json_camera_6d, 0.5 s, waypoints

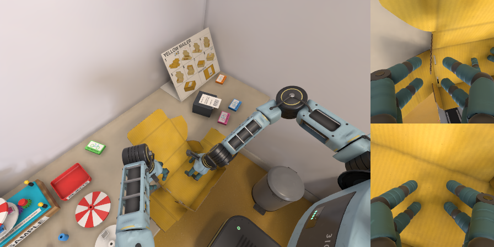R 33 208 830, -42 42 80, 34 -75 57, 40, tips 19 -28 131, 19 28 131, -19 26 131, -19 -26 131. L -113 217 701, 12 55 83, 75 -60 29, 28, tips 19 22 131, 19 -23 131, -19 -22 131, -19 22 132. Base. Camera 1595, 3 -60 -80
{"right": {"position": [0.033, 0.208, 0.830], "rotation": [-0.839, -0.517, -0.170, 0.344, -0.746, 0.571], "gripper": 0.040, "thumb": [0.019, -0.028, 0.131], "index": [0.019, 0.028, 0.131], "middle": [-0.019, 0.026, 0.131], "ring": [-0.019, -0.026, 0.131]}, "left": {"position": [-0.113, 0.217, 0.701], "rotation": [-0.652, -0.586, 0.482, 0.749, -0.598, 0.286], "gripper": 0.028, "thumb": [0.019, 0.022, 0.131], "index": [0.019, -0.023, 0.131], "middle": [-0.019, -0.022, 0.131], "ring": [-0.019, 0.022, 0.132]}, "base": [0.000, 0.000, 0.000]}

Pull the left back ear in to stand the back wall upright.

{"right": {"position": [0.033, 0.212, 0.838], "rotation": [-0.838, -0.519, -0.171, 0.346, -0.746, 0.569], "gripper": 0.047, "thumb": [0.019, -0.031, 0.131], "index": [0.019, 0.032, 0.131], "middle": [-0.019, 0.047, 0.131], "ring": [-0.019, -0.046, 0.131]}, "left": {"position": [-0.108, 0.242, 0.744], "rotation": [-0.651, -0.569, 0.502, 0.746, -0.601, 0.287], "gripper": 0.013, "thumb": [0.019, 0.013, 0.131], "index": [0.019, -0.015, 0.131], "middle": [-0.019, -0.013, 0.131], "ring": [-0.019, 0.011, 0.132]}, "base": [0.000, 0.000, 0.000]}
